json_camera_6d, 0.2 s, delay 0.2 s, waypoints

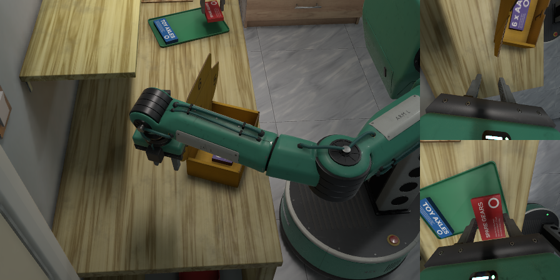R 9 -488 1633, -1 63 78, 97 -17 15, 60. L -103 53 1049, 6 53 84, 95 23 -21, 40. Base. Camera 1048, 0 -63 -78
{"right": {"position": [0.009, -0.488, 1.633], "rotation": [-0.227, -0.761, 0.608, 0.974, -0.172, 0.149], "gripper": 0.060}, "left": {"position": [-0.103, 0.053, 1.049], "rotation": [0.307, -0.814, 0.493, 0.950, 0.231, -0.210], "gripper": 0.040}, "base": [0.000, 0.000, 0.000]}

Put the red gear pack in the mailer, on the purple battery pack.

{"right": {"position": [0.052, -0.392, 1.503], "rotation": [-0.020, -0.779, 0.627, 1.000, -0.010, 0.019], "gripper": 0.059}, "left": {"position": [-0.103, 0.054, 1.049], "rotation": [0.301, -0.817, 0.492, 0.952, 0.225, -0.209], "gripper": 0.040}, "base": [0.000, 0.000, 0.000]}
